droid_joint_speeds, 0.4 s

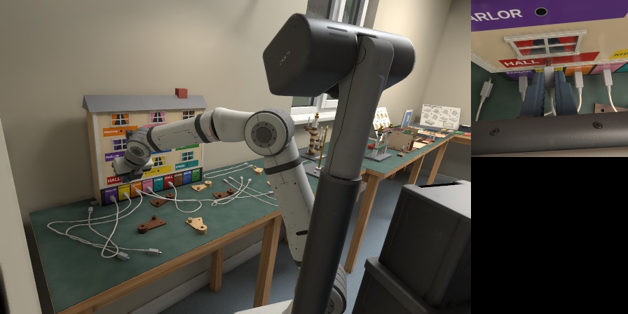R joints -50 21 90 -30 35 45, 543 470 862, 60 27 -75, 41 -91 0, 11. Torso joints 194. Base. Camera -331 391 1246, 89 -32 -32, -31 -95 9

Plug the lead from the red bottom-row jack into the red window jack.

[0.04, 0.08, -0.11, 0.07, 0.00, -0.10, 1.00, 0.000, 0.000, 0.000, 0.000]
